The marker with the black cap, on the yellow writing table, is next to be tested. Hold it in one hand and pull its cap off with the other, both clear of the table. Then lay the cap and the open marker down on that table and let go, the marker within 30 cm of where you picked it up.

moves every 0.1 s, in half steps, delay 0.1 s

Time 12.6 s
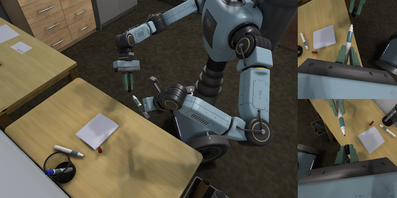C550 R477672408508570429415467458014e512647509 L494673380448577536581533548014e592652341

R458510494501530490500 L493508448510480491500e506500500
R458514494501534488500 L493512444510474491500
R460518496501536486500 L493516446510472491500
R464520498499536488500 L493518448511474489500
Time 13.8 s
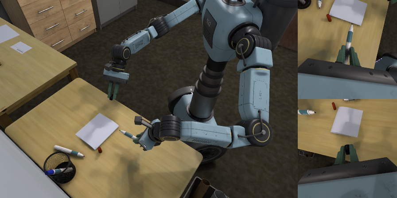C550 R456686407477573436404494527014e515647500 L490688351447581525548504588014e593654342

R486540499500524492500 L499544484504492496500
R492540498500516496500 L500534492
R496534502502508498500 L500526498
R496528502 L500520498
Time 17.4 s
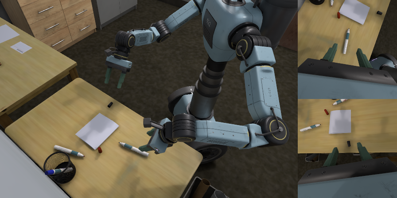C550 R458674417471575441411500545059e518656505 L499674343448582523541500591060e600645338

done
